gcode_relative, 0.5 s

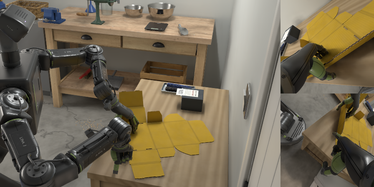R 390 -283 60, -6 -24 -97, 22 94 -25, 62, tips 16 17 107, 27 144 97, 6 44 74, -10 40 66, -21 39 60. L 455 27 19, -6 -3 -100, -100 4 6, 71, tips 16 -3 124, 21 -89 125, 3 -89 124, -13 -84 122, -26 -83 111. Base. Camera 307 -1212 871, 15 87 -47, 99 -16 3

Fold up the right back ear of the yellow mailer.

T1 G91 G1 X35.3 Y22.0 Z102.1 A5.5 B-1.3 C1.4 S61.5
T2 G91 G1 X-0.5 Y-0.2 Z0.3 A0.0 B0.0 C0.0 S66.0
T2 M100 (thumb) -0.7 0.7 0.9
T2 M100 (index) 0.0 -0.8 -0.1
T2 M100 (middle) 0.3 0.7 -0.2
